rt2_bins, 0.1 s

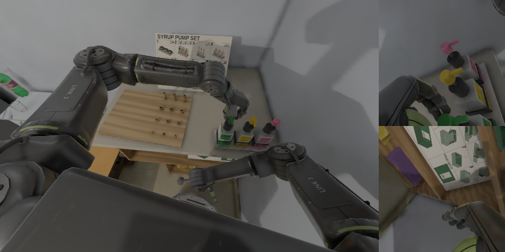R 241 -77 687, -36 -56 -75, 91 -4 -40, 96, tips 15 -12 123, 21 106 124, 4 106 125, -13 107 122, -28 104 102. L 454 -48 988, 3 1 -100, -52 85 -1, 21, tips 15 -27 124, 23 -64 125, 6 -61 125, -10 -41 61, -21 -40 55. Base. Head 16 56. Camera 92 20 1419, 53 15 -83, 28 -96 0

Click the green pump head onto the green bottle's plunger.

0 128 128 128 128 128 128 0 128 128 128 128 128 128 128 128 128 128 128 128 128 128 128 127 128 127 128 128 128 241 128 128 128 128 128 128 128 128 128 128 128 128 128 128 128 128 128 128 128 128
